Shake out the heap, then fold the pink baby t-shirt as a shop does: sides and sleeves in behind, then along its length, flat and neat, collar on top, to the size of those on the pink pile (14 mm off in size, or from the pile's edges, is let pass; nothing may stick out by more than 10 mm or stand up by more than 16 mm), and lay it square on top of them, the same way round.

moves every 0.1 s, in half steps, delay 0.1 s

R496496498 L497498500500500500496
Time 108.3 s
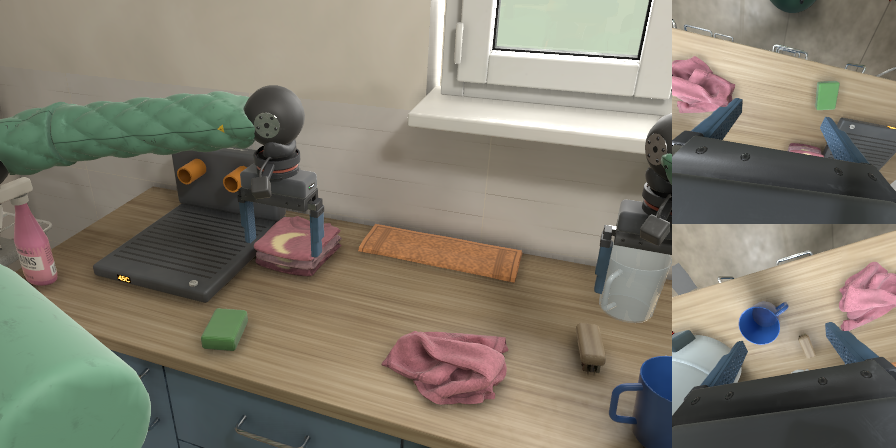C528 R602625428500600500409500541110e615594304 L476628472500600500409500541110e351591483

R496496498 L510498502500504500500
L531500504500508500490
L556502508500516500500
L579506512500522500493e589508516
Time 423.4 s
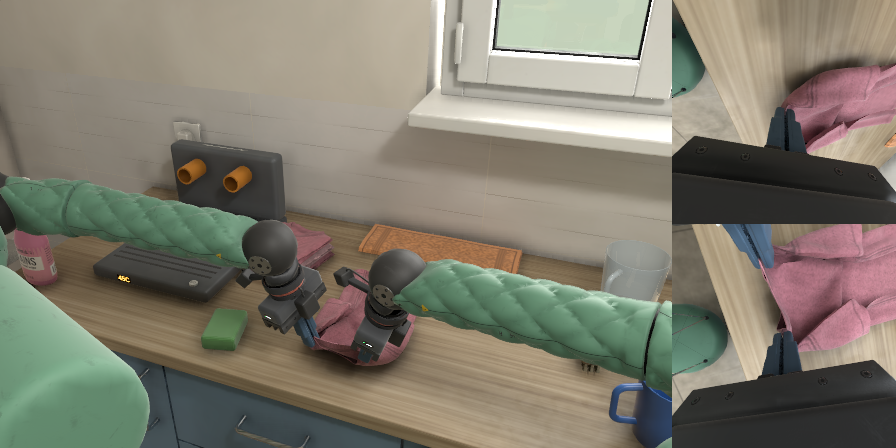C528 R508677461480592533543478587002e611610358 L485678472527595513562472573002e348615489

R487532474501500499500 L487530474501502499500e503518503
R489528480 L489526480e501520504
R492518486 L492518486e506516503
R495508491 L495510491
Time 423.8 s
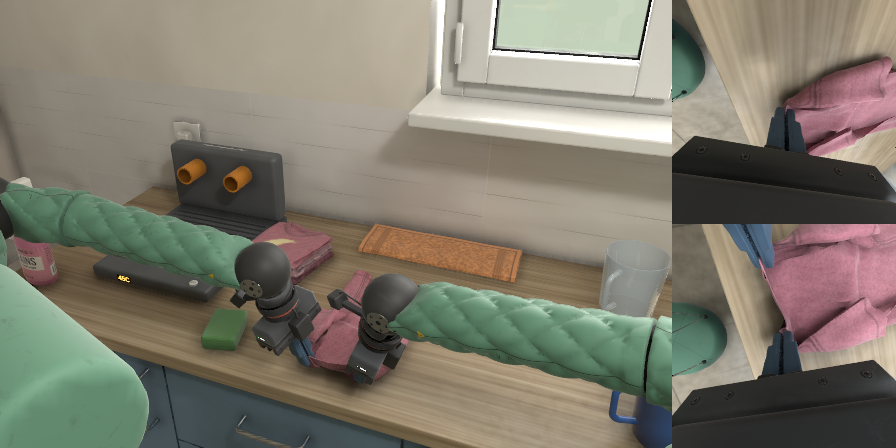C528 R506683457480592534543477587002e612612358 L483684467527595514563472573002e347617490

hold
hold
hold
R499498499500500500510 L499498499500500500510
R499498499500500500505 L500498497500500500505
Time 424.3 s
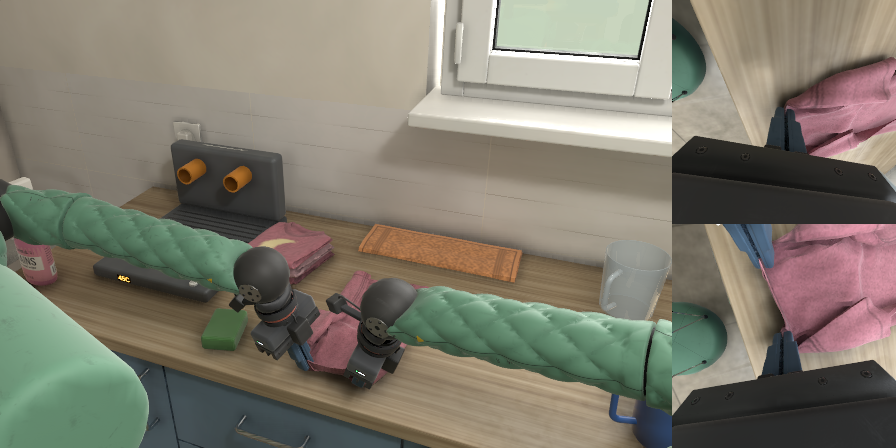C528 R506684456480592534543477587002e612613358 L483685467527595514563472573002e347618490

R499498499500500500508 L500498497500500500508
L499498499
R497498497
hold
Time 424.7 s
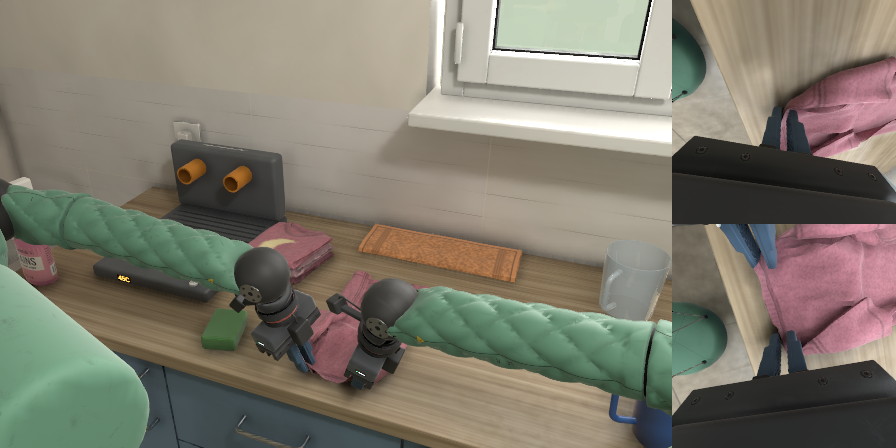C528 R506684456480592534543477587010e612613358 L483685466527595514563472573010e347618490

R499498499500500500505 L499498499500500500505
R499498499 L499500499
hold
hold
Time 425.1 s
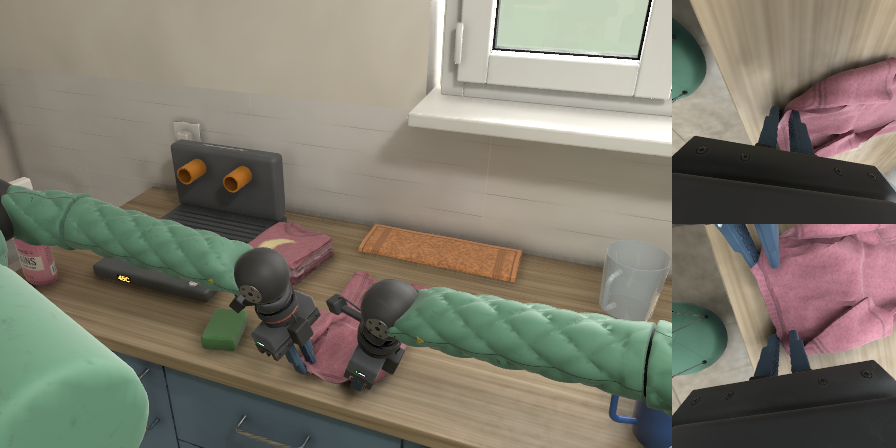C528 R506685456480592534543477587015e612613358 L483685466527595514563472573015e347618490

R499498499
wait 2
R493500487 L493500487500502500500
R488500475499500501500 L488500475500504500500
R486494473497500503500 L487494471499504501500
R490482477496500501500 L490482477497504503500
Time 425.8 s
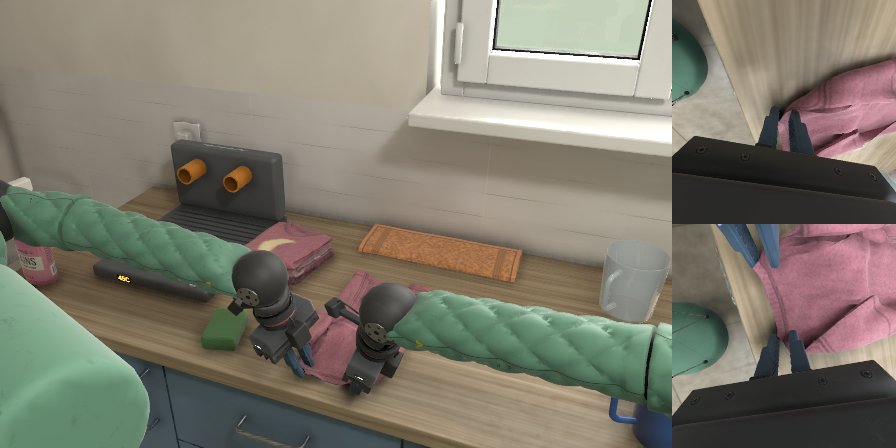C528 R505685453480592534543477587015e613614357 L482686464527595513564472572015e346618490

R493468487496500501500 L493468487497502503500
R497456497496500501503 L496456496496498501503
R503452506496500501500e496482501 L500452506496496501500e502482496
R507454510496500501505e496482501 L502454511494496503505e503482497
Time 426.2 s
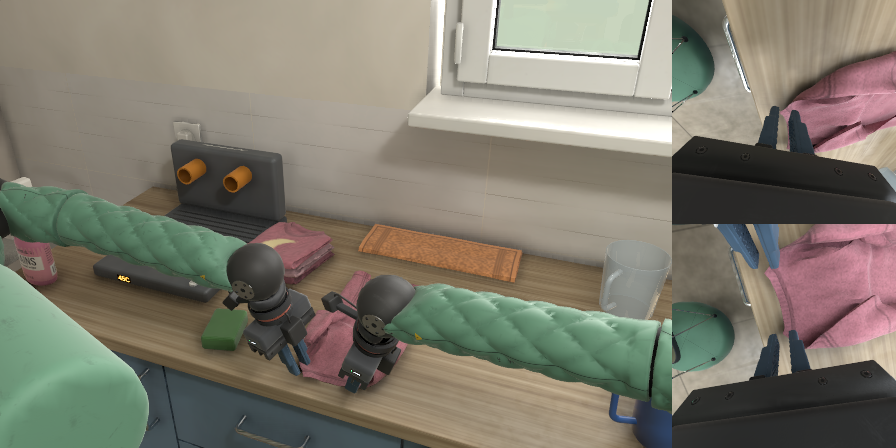C528 R504680451479593531543481588015e613612356 L481680461526596511565475572015e346616489

R511454515e497486503 L505454517496494501500e503486497
R512454519497500503500e496492504 L506456521496494501500e506490500
R513458523 L506458527496494501500e503494500
R515460525496500501503 L507458529496496501503e506492500
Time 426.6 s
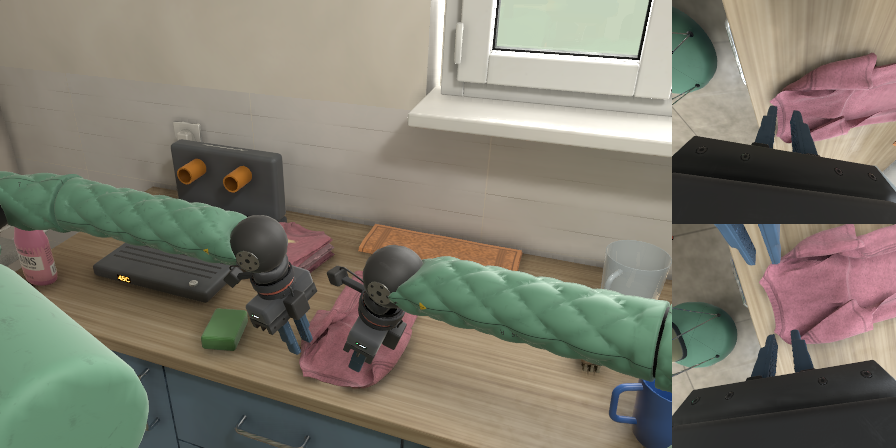C528 R506670454478593529544483588020e612607355 L482671465524597508562478575020e346611488

R516462526 L507462529496496501500
R517462528497500500500 L507462531496494501500
R516468526497500503500 L507468531496494501500
R516472526497500503503 L509472530496494501503
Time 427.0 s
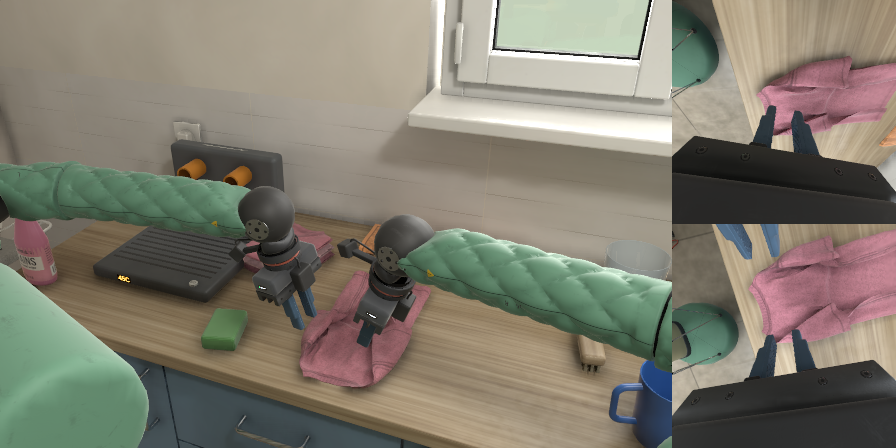C528 R510663460477594526544486589023e611605356 L483663472523597506560481578023e346609488

R514474527496500501500 L509474530494494500500
R516474529496500501500 L510474532494492500500
R516476532496500501500 L510476534494492503500
R519476532496500501505e489498524 L511478536494492503505
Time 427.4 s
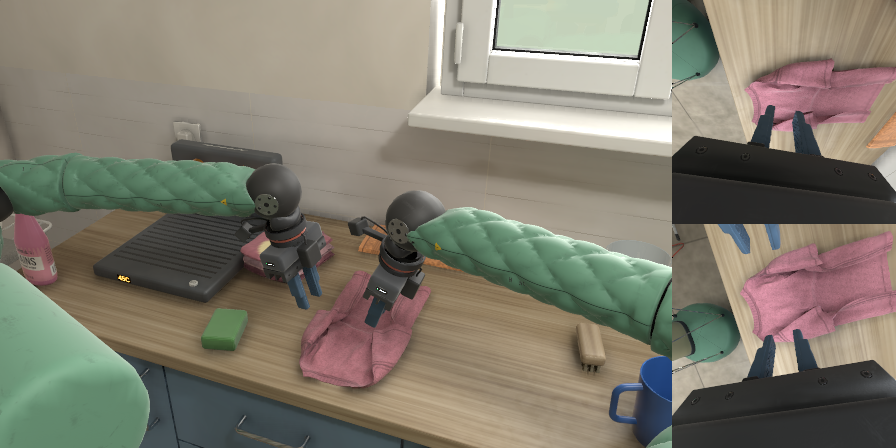C528 R513657466475594523544490589026e610605358 L486658479522597503556485582026e348608488

R520478533496500501500e488496525 L513480537494492503500
R520480536497500503500 L513480537496492501500
R518484538497500503500 L514480539496492501500
R520486536496500501503 L513484540494492503503e527500505
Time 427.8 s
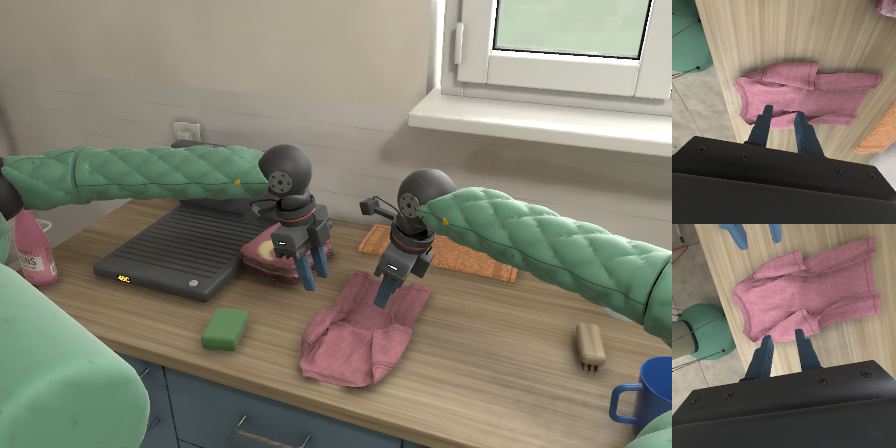C528 R517653474473594520544493590031e608603361 L489654487520598500551490585031e351607488

R517488530 L511488536496494501500e524502505
R512490525 L509492524497496500500e521506505
R505494512500500500500 L504494510
hold
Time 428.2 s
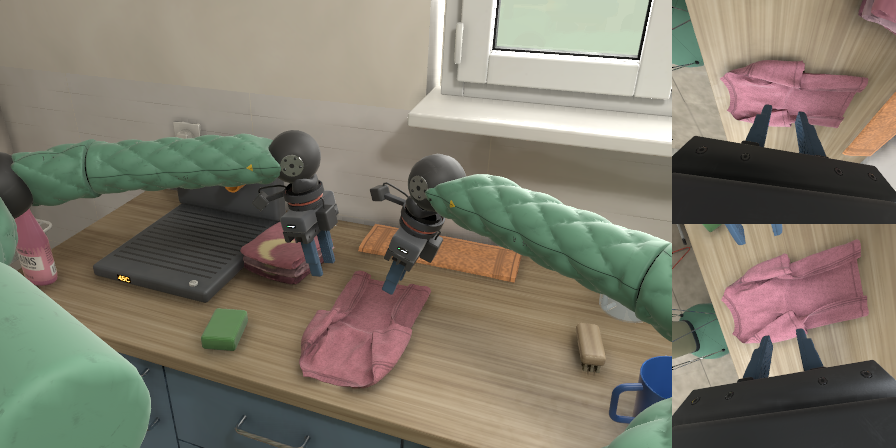C528 R521652481473595518544496590034e606604365 L491652494519598497548493588034e354606489

hold
R497496497
hold
hold
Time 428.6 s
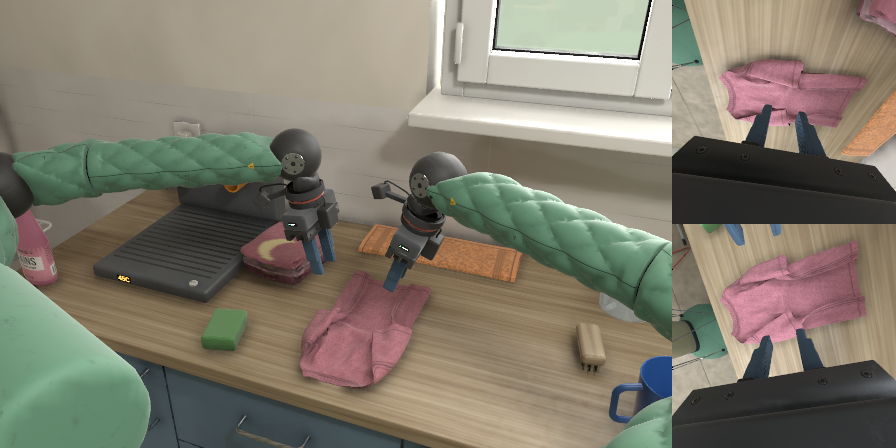C528 R522651481473594518544496590034e606604366 L491652495519598497547493588034e355606489

R501508501499498499500 L497508506499498501500
R507520505496494496500 L495520510498498504500
R511534509495490494500 L495534515497498506500
R514544512493488493500 L495544521495496507500
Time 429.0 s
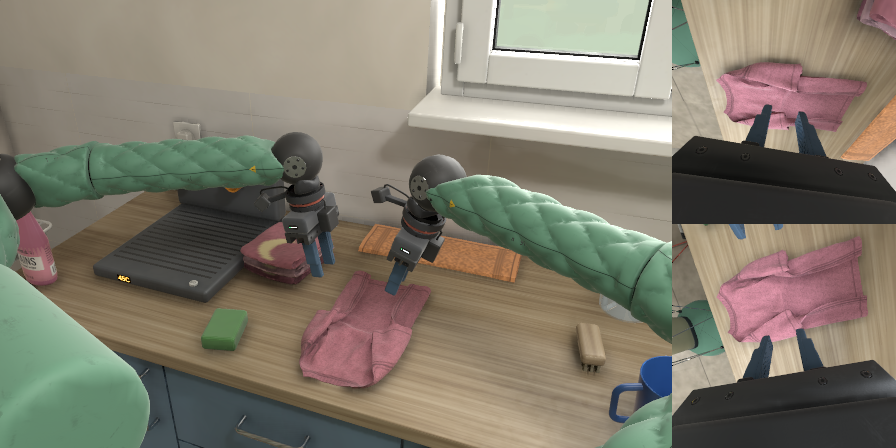C528 R523654482474595515541497591034e606605367 L491655496518598496547495588034e355607489

R515550513493488493500e487518536 L493548522495494510500
R515548513492486491500 L492546521495494510500
R515546513492486491500 L494546520497496508500
R514546512493488493500 L495546521495496507500
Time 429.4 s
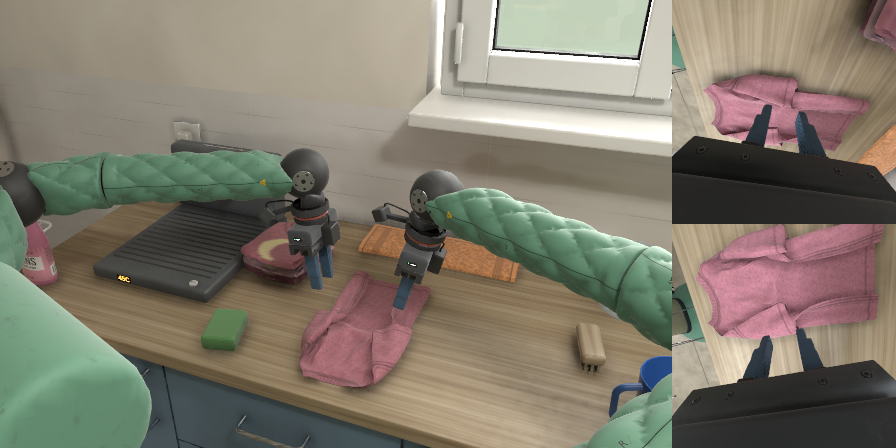C528 R526665485478597507532500595034e604607372 L490666502511599493543501590034e357611491

R512536510496490493500 L496536517497496506500
R510526507497492494500 L495524513498498504500
R503512503 L496512504
hold
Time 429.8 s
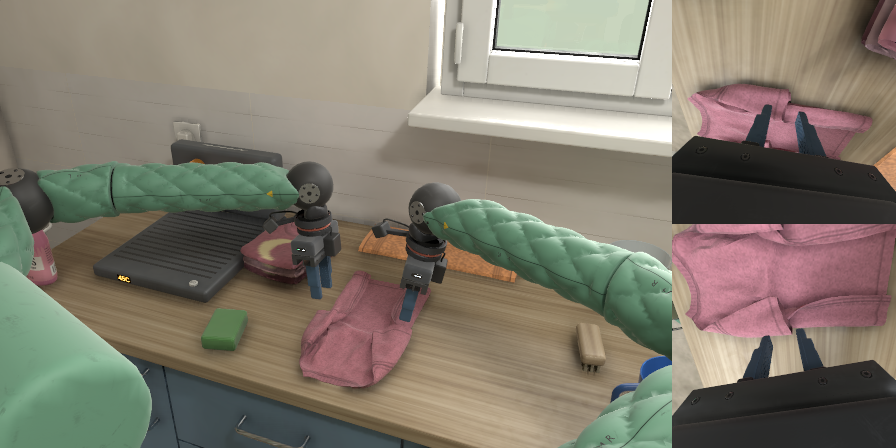C528 R529673488482598503525502597034e603611376 L489673505508599491542505591034e359615492

hold
hold
R489498500500498497500 L498492510
R479498501499496496500 L496486522500498500496
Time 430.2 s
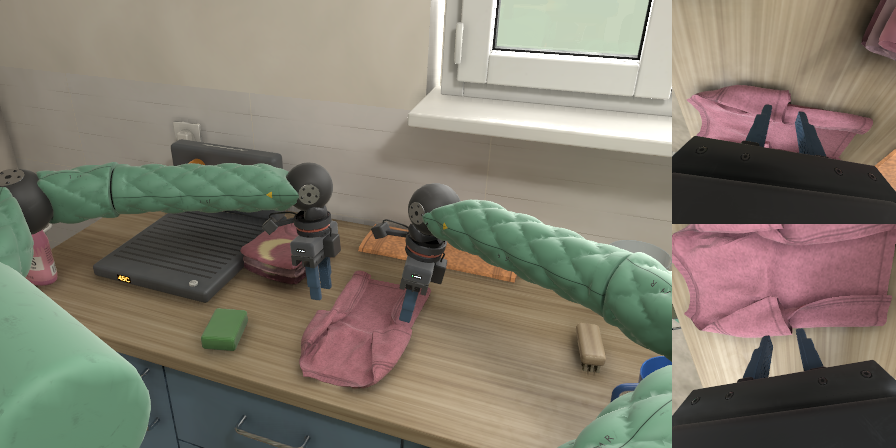C528 R529673488482598503525502597034e603611377 L489673505508599491542505591034e359615492

R467500503500494494500 L493480534501498499500
R460500504500492492500 L493478545503500497492
R459502503502490490500e471492540 L497478547503500494500
R463504501502490490500e473494539 L502480547502500496496
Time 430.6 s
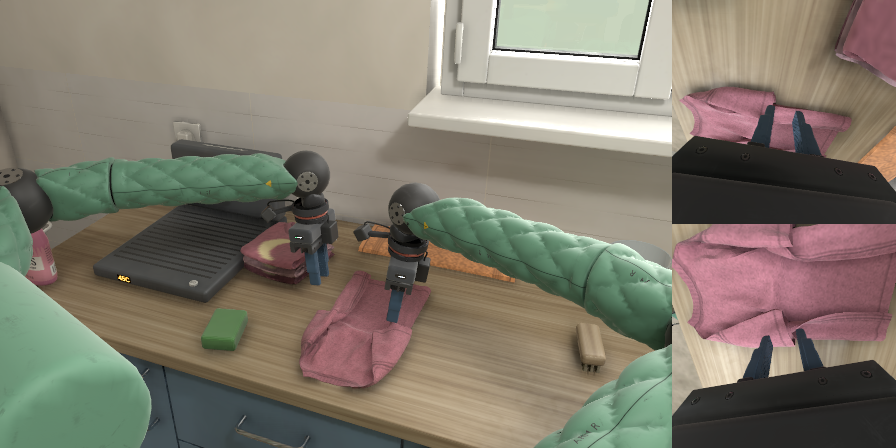C528 R522674489487599502520501598034e599609381 L488670514509599492541503591026e359615492

R473508500500490492500e476500536 L505484544503500497500
R479508501500490492500 L511488544503500497496
R489510500502492493500 L514492544503500497500
R493514498500494494500 L518492543503500497493
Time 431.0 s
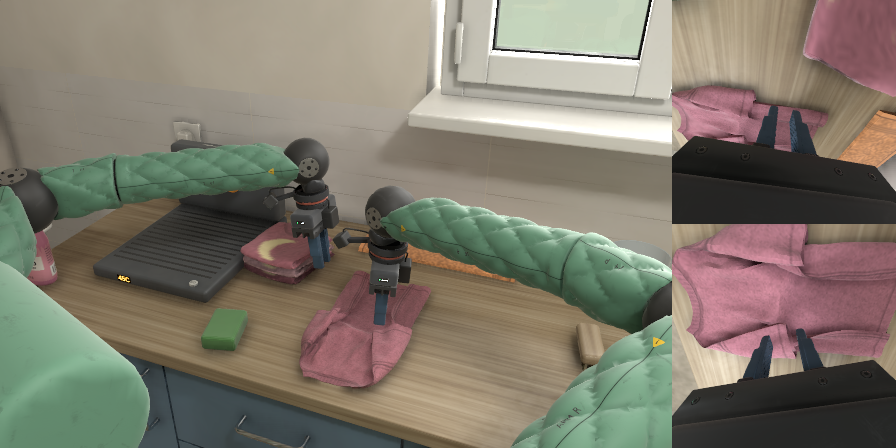C528 R516676489494600502513499599034e595607386 L490667524511599493541501591018e361615492

R499528499 L523494539
R500540497 L524496538e548506505
R502540496 L521498532
R500528497 L518496522
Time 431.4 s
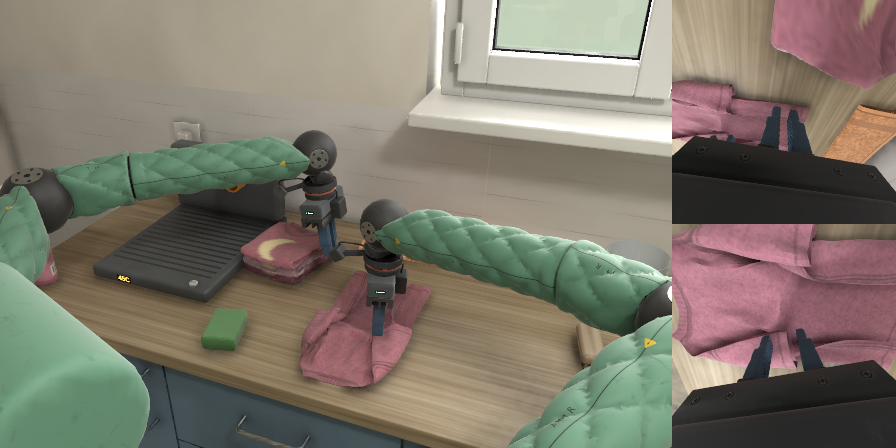C528 R516683489495600501511499599034e594609388 L494667533512599494541500591011e367615493

R499514499 L509496510
L501496501501500499503
hold
L497496497500500500495
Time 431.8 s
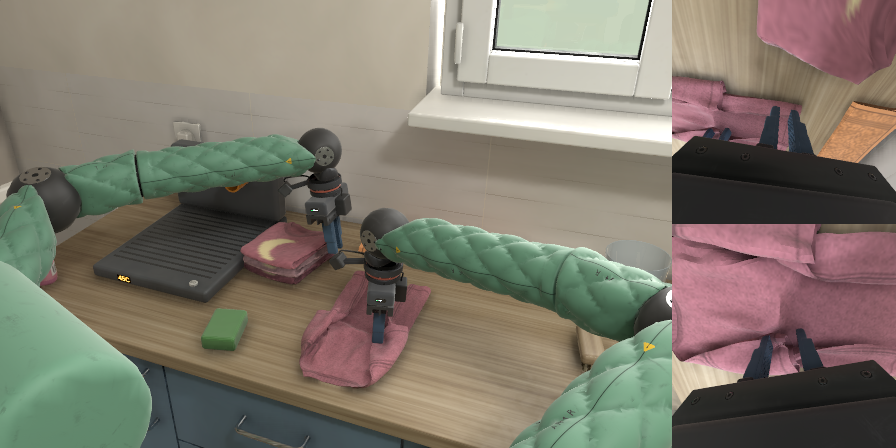C528 R516686489495600501511499599034e595611389 L496667535513599495541500591014e370615493

hold
hold
R500498497
hold
hold
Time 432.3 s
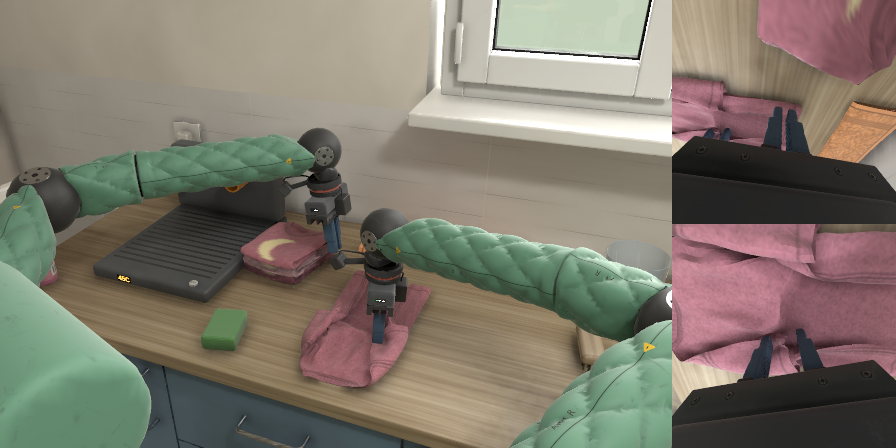C528 R516686489495600501511499599034e595611389 L496667535512599494541500591007e370615493

hold
R500498497501500499497
R499498496501500499490
R499496493
R498496491500500500493
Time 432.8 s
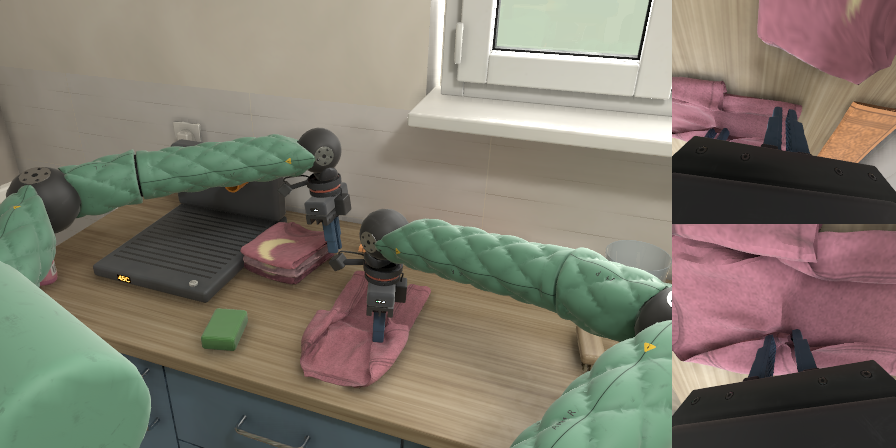C528 R516686489496600502511498599024e595611389 L496667535512599494541500591007e370615493

R499498490
R499498490500500500492
R499498490
R498496491500500500497
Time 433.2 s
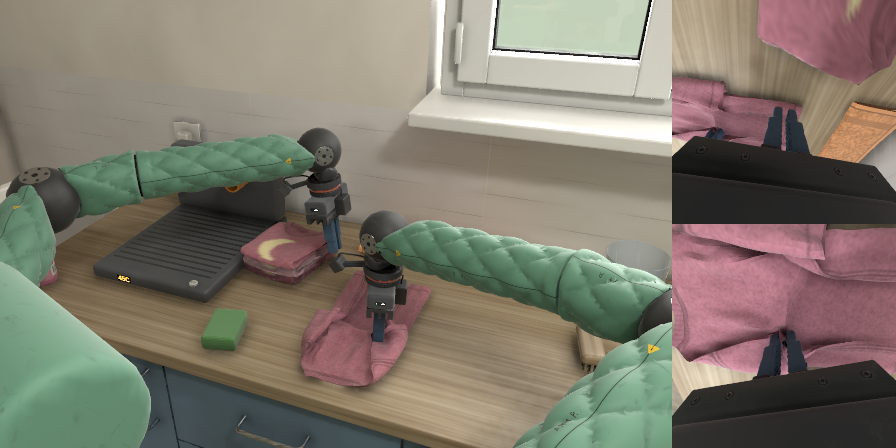C528 R516686487496600502511498599010e595611388 L496667535512599494541500591007e370615493

R498496491
R498496491500500500495
R499498493
R500498494
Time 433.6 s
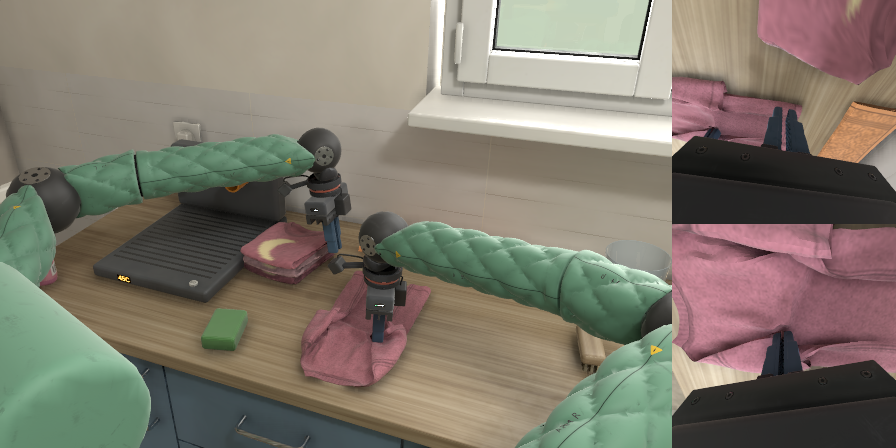C528 R515686486496600502511499599003e596611387 L496667535512599494541500591007e370615493

hold
hold
hold
R499492496500498500500
R499484496500496500500e495500507
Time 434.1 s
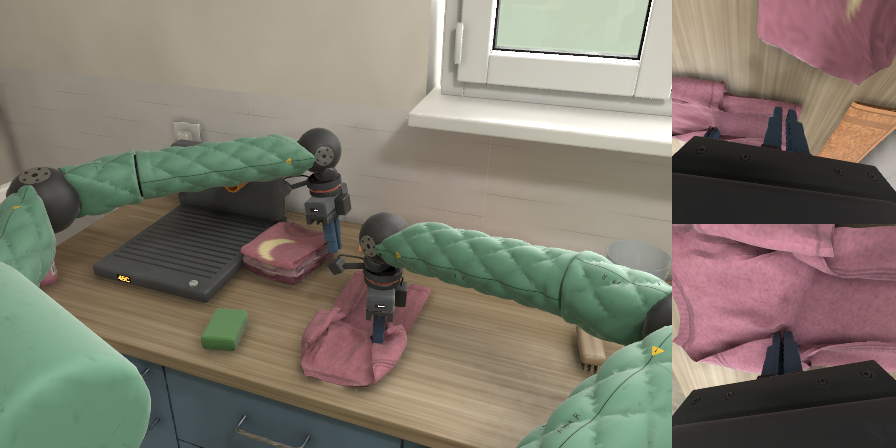C528 R516686485496600502511499599003e596611387 L496667535512599494541500591007e370615493

R496478496501494501500e494494505
R493474495501492501500e494498508
R490476495500488500500
R489480494501484499500
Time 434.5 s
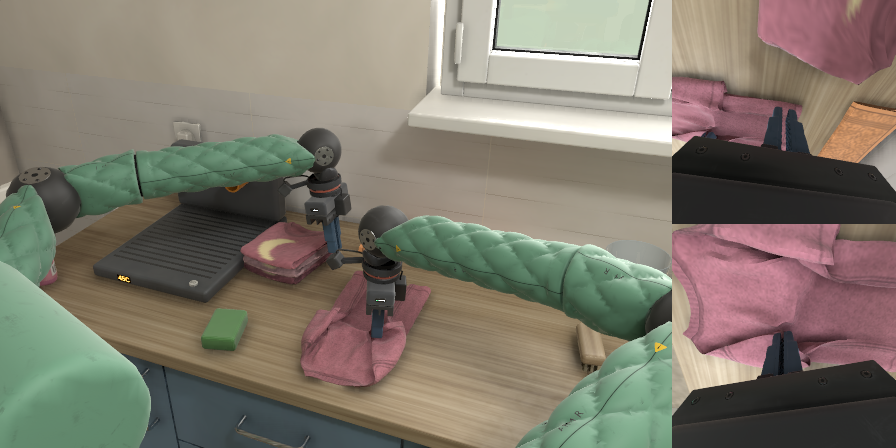C528 R515682485495600502506498600003e596608386 L496667535512599494541500591007e370615493

R483482494501482499500
R480482494500480500500
R482486495500484500500
R486490494500488500500
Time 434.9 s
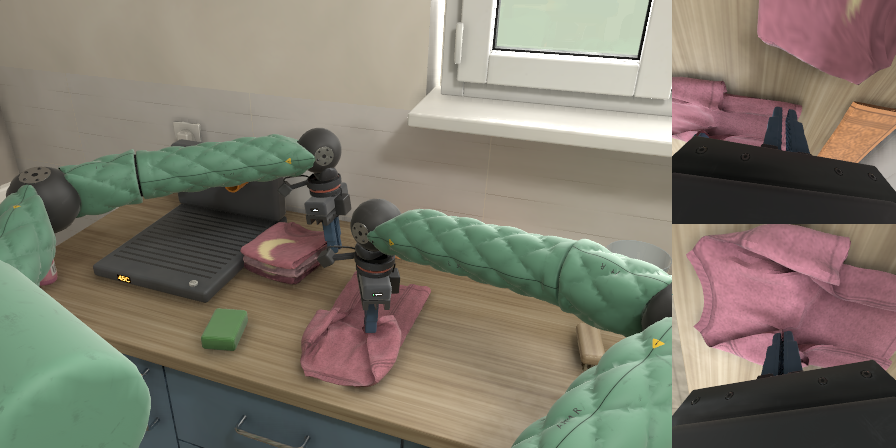C528 R511679484495600502492498600003e595607387 L496667535512599494541500591007e370615493

hold
R496496498
hold
hold
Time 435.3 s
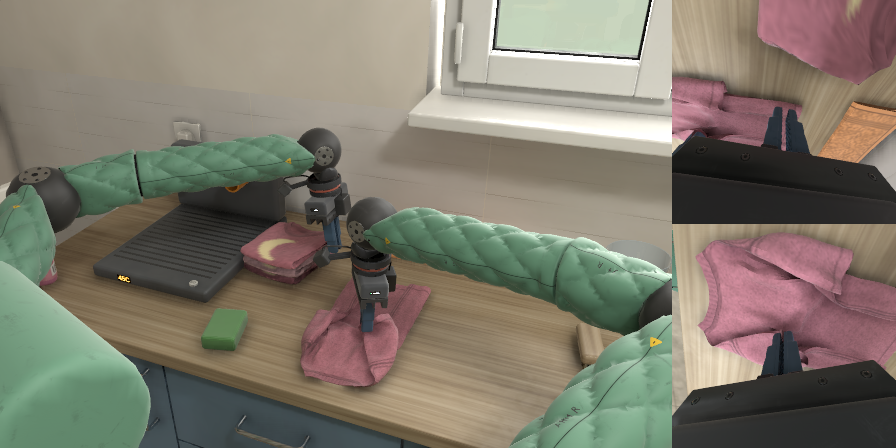C528 R510678484495600502489498599003e595607387 L496667535512599494541500591007e370615493

hold
R493496495501494499500
R486496494501486499500
R478498491501478499500
R472500490500474500500
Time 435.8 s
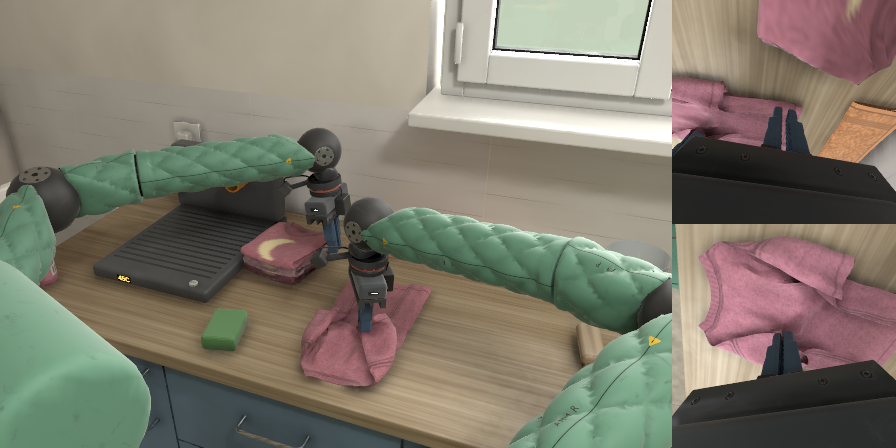C528 R509678483496600502484497599003e594607388 L496667535512599494541500591007e370615493

R472500490500472500500
R473500492503472500500e488510519
R475504490503476500500
R475508490501478499500
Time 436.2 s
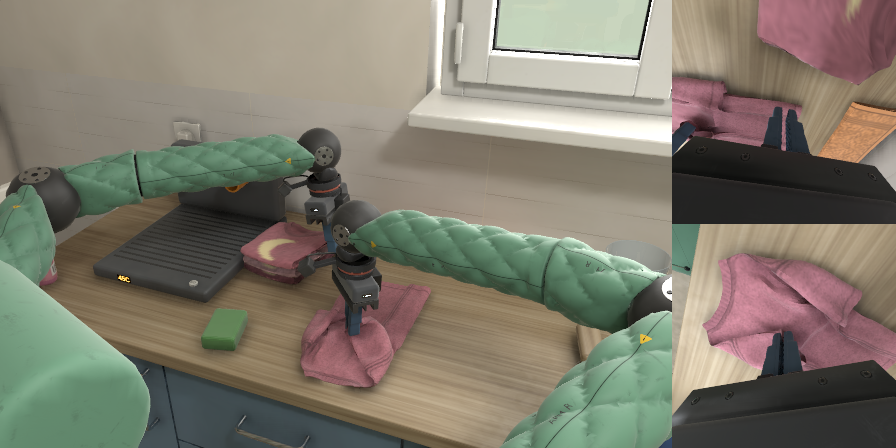C528 R503679482496600502465497594003e593608390 L496667535512599494541500591007e370615493

R478514491500480500500
R479518492500480500500
R485518495500484500500
R490514495500488500500
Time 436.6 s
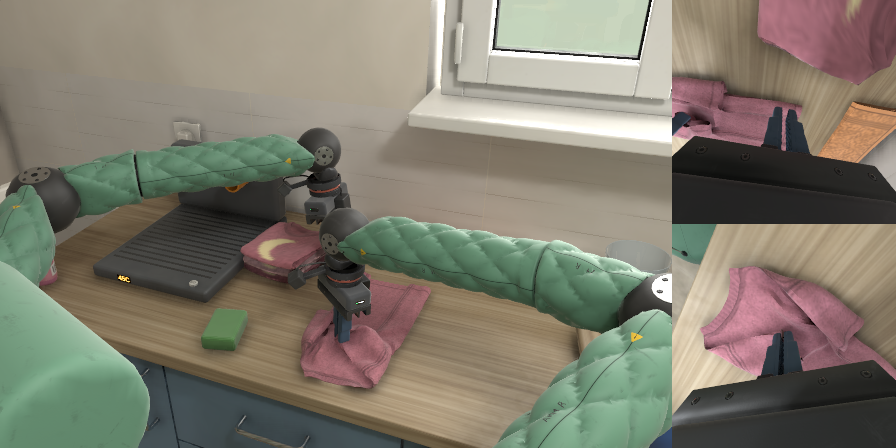C528 R498682480496600502451496587003e591610393 L496667535512599494541500591007e370615493

R496506496
hold
hold
hold
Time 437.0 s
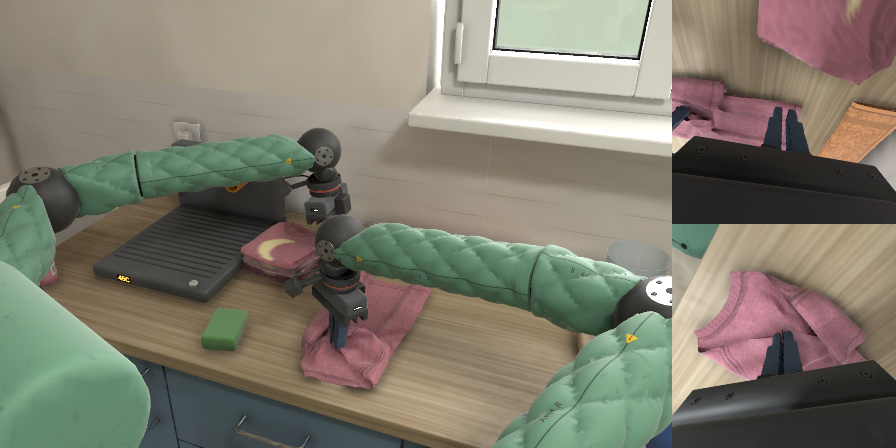C528 R497684480496600501446496584003e591611394 L496667535512599494541500591007e370615493

R499496499
hold
R500494497503498500500
hold
R500496497500500500500
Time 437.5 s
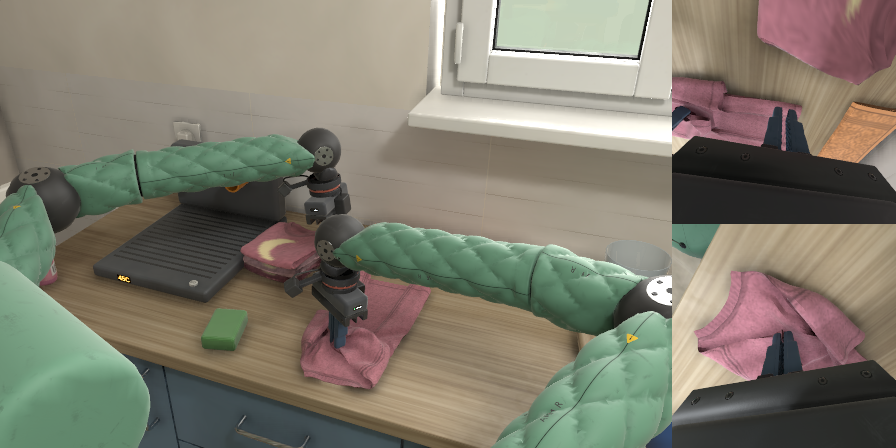C528 R497684480495600502446495584003e591611394 L496667535512599494541500591007e370615493

hold
hold
R501500499500500500510
R500500497500500500511
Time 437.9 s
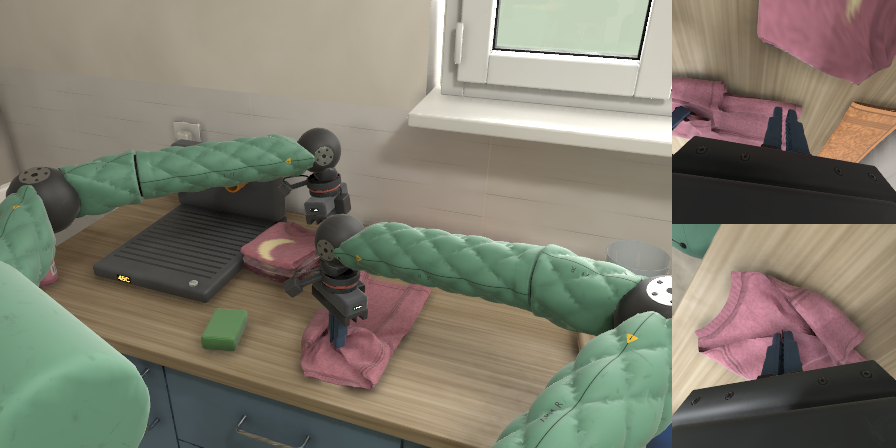C528 R497684480496600502446496584003e591611394 L496667535512599494541500591007e370615493

R500500497
R499500499
hold
hold
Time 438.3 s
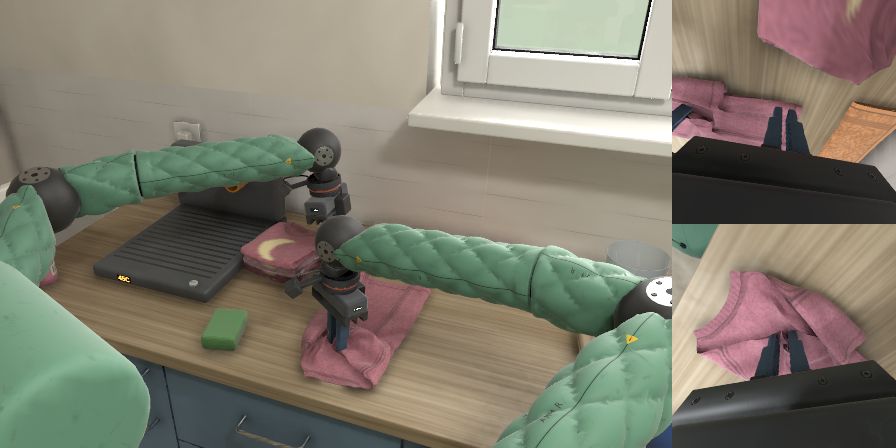C528 R497685480495600502446496584014e591612394 L496667535512599494541500591007e370615493

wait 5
R502498496
hold
hold
hold
hold
R496498504
R493500510
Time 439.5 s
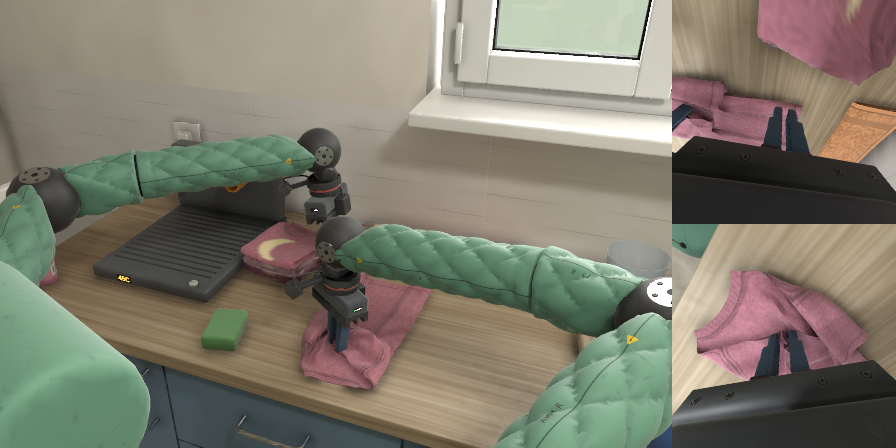C528 R497685480495600502446496584014e591612394 L496667535512599494541500591007e370615493

R489500515
R488498514
R490494509
R496490504500502500500
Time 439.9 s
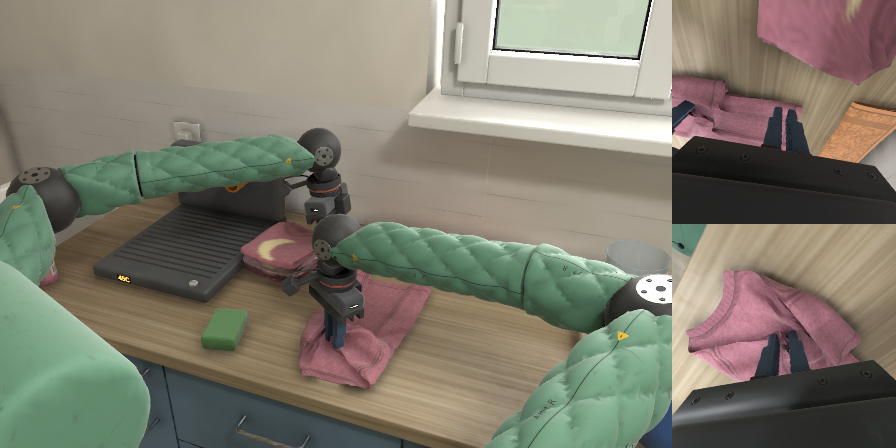C528 R495685483496600502446496584014e589612396 L496667535512599494541500591007e370615493

R500480500500504500500e493496507
R499472499500504500500
R499472499
R499478499501502501500
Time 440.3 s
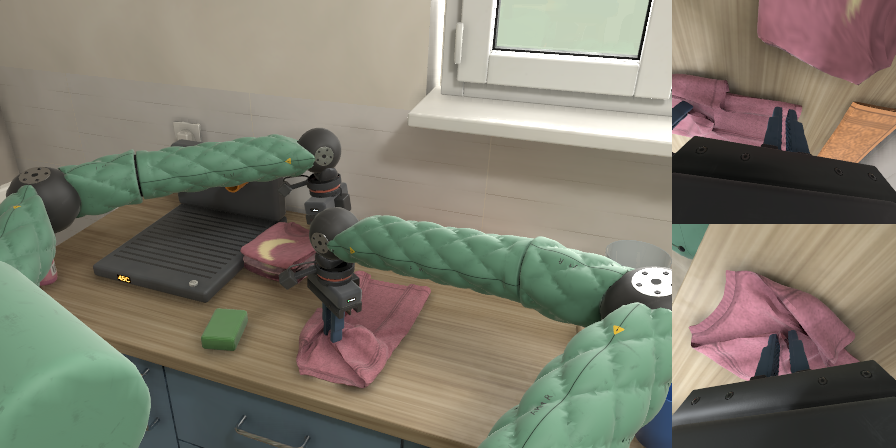C528 R494682484496600502448496585014e588610397 L496667535512599494541500591007e370615493

R500486497
R500494497500502500500
hold
hold
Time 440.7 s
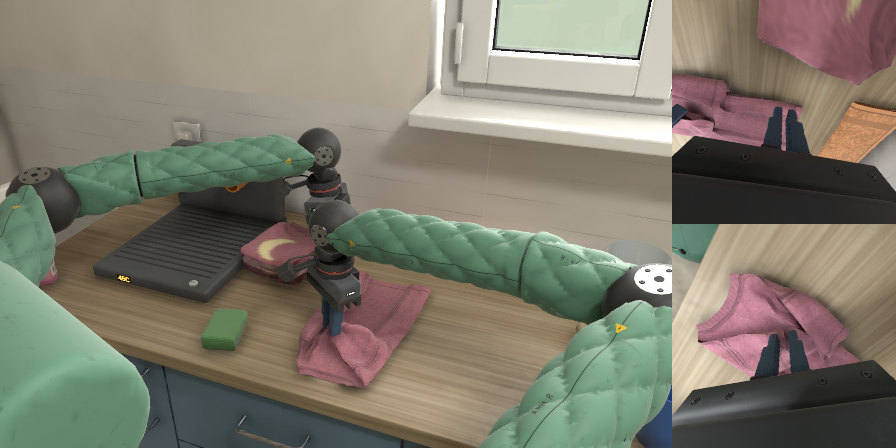C528 R494679484495600502449496586014e588609396 L496667535512599494541500591007e370615493

hold
R509486495501506501500 L502496496500500500503
R517474489500512503497 L500494494500500500505
R529460484500520506496 L499492490
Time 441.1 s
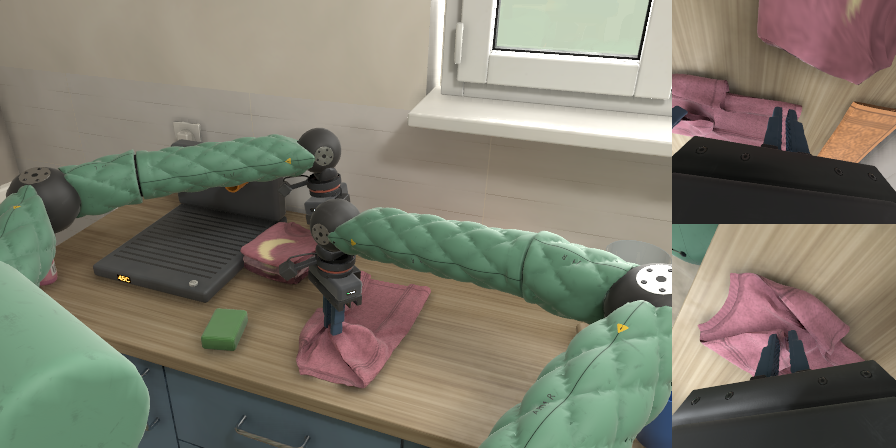C528 R495678483495600502452495588014e588608396 L496667535513599494541500591007e370615493

R536452480501528507500 L499490487500500503508
R542448480501530510500e529490457 L499492484
R543452479500530508500e527494459 L499494482499500501511
R543458479500530508500e527498459 L497496479
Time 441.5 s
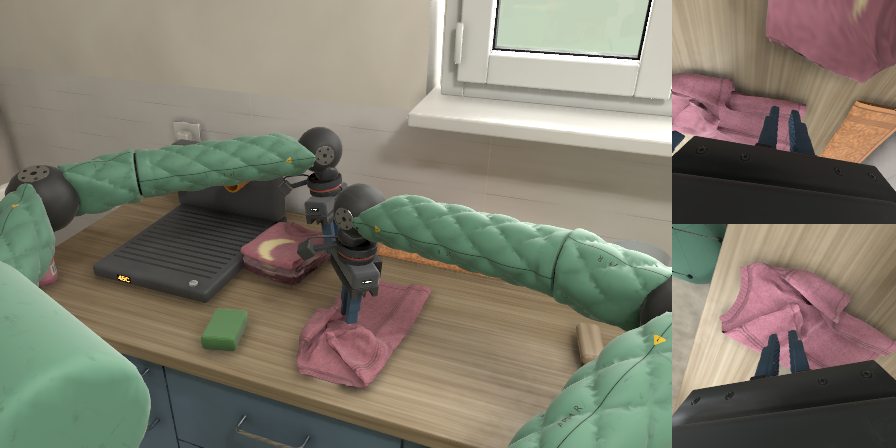C528 R503668480490599504470493595014e594605387 L496666532511599494541501591018e370614493

R545464481500530508500 L497496476499500501503
R546472479500530508500 L497496473500500503500
R548480478498530507500 L497498473500500503503
R550482478498528507500 L498500469500500503500
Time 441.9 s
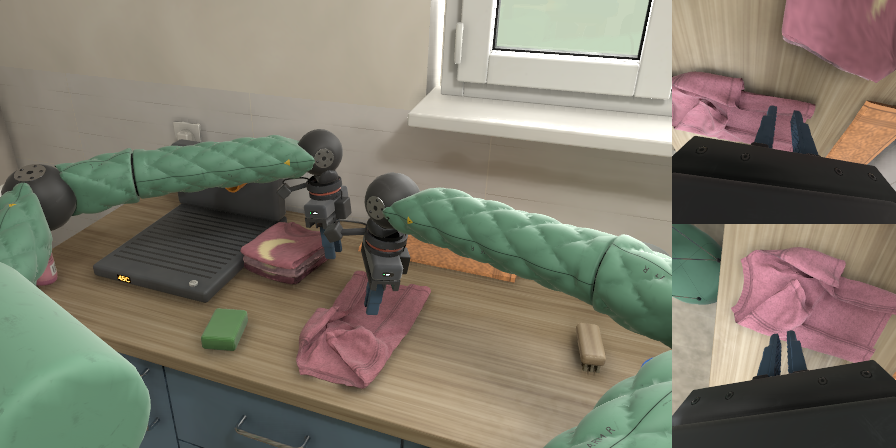C528 R513662476485599507493492599010e601604376 L495665528510599493541502591024e369613492

R552484479497526506503 L499504466500500503503
R553486481497526506500 L499508460500500503500
R554490482497526506496e518510467 L498510456500500503503
R557490482496528504500e518506464 L498512450498500504500
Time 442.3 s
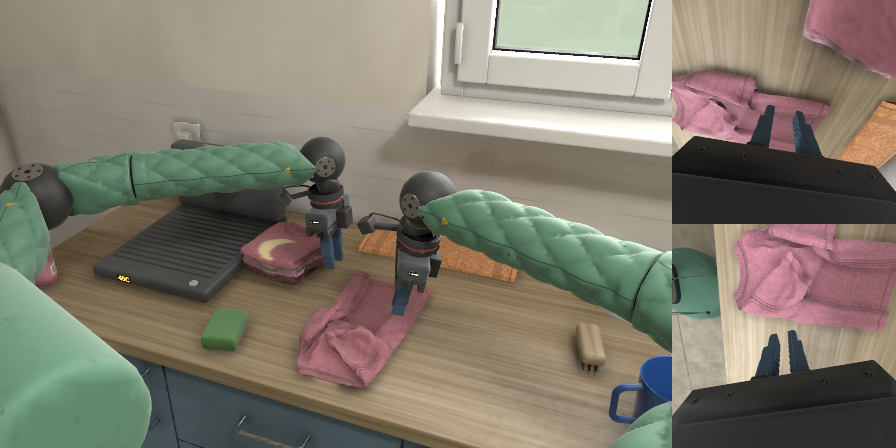C528 R524659472482598508513494599013e607605365 L495667520508599494541503591030e368613492

R559490484496528504490e517508465 L498514445
R559492484497526506500e517514465 L500516441500500503500
R560492485497524506500e515516469 L500518441500500503504
R551494488497520506500e512514475 L501514448
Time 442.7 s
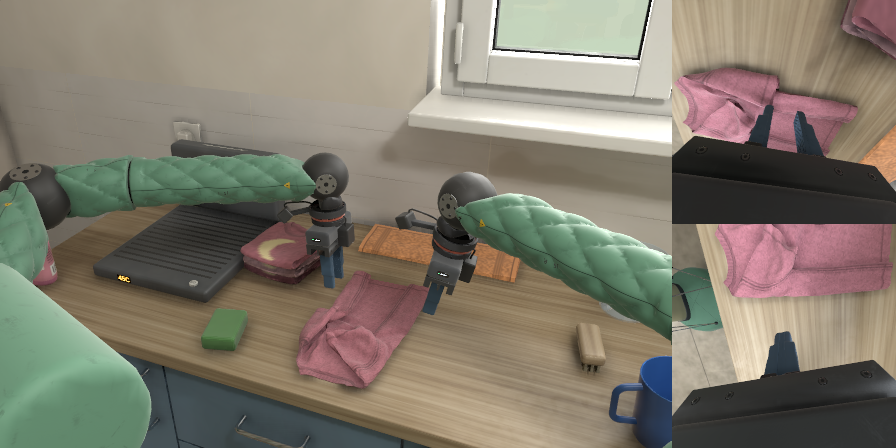C528 R537658469479597509532498595000e611606355 L495671509505600493541504591034e367613492

R536496492497516503500 L499510463499500501500
R517496495 L497504481
L496500493499500501500
R496498498500500500500
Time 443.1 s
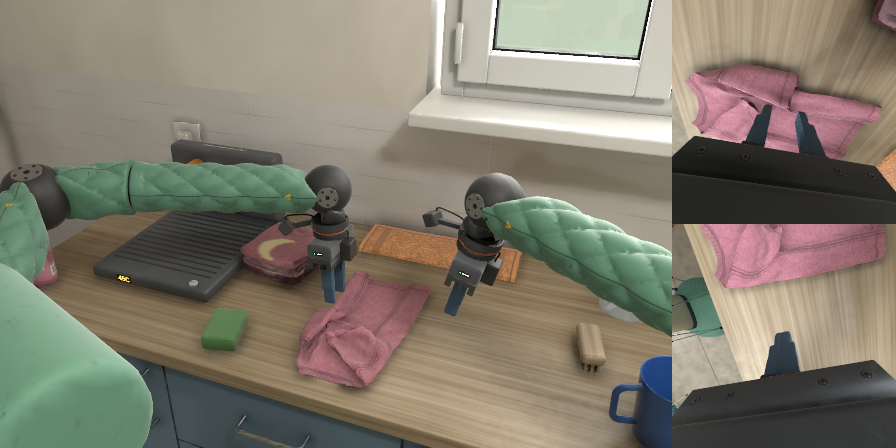C528 R545658467478597510541500591000e614608349 L496673502504600493541505591034e367613492

R496498498
hold
hold
R496496498
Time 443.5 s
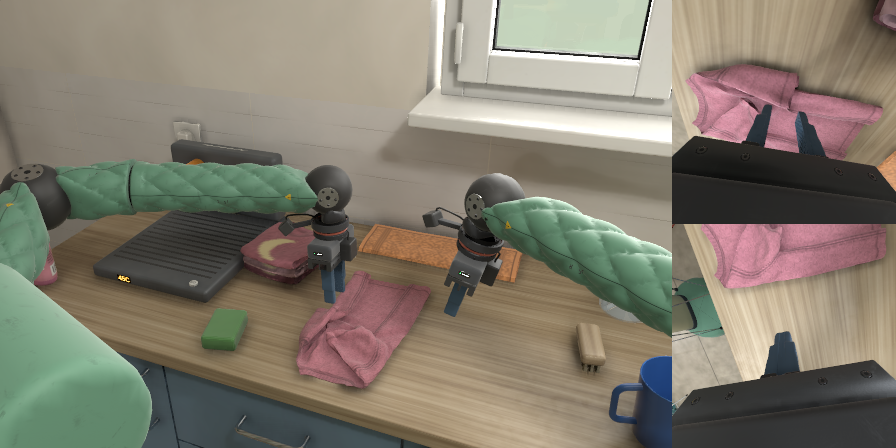C528 R544658467478597510541500591000e614608349 L496673502504600493541505591034e367613492

R494496500
hold
hold
hold
L497504500
